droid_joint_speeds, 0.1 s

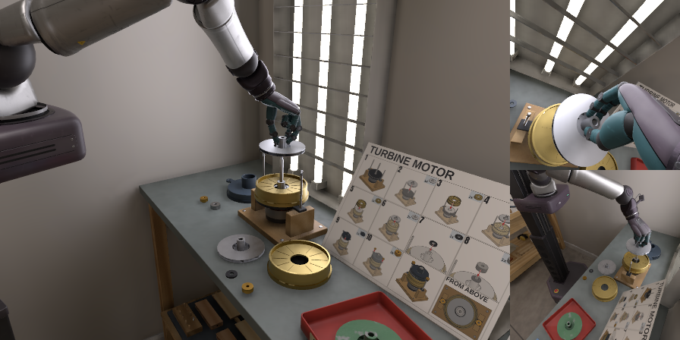R joints 53 70 60 91 70 -50 -94, 639 -171 265, 0 1 -100, 83 -55 0, 14, tips 15 31 124, 24 60 125, 6 60 126, -10 43 56, -22 42 51. Torso joints 903. Base. Camera -192 -754 572, 72 59 -37, 63 -78 -1

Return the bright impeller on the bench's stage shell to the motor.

[0.00, 0.00, 0.00, 0.00, 0.00, 0.00, 0.00, 1.00, 0.000, 0.000, 0.000, 0.000, 0.000, 0.000, 0.000, 0.000, 0.000, 0.000, 0.000, 0.000, 0.000, 0.000, 0.000, 0.000, 0.000, 0.000, 0.00]
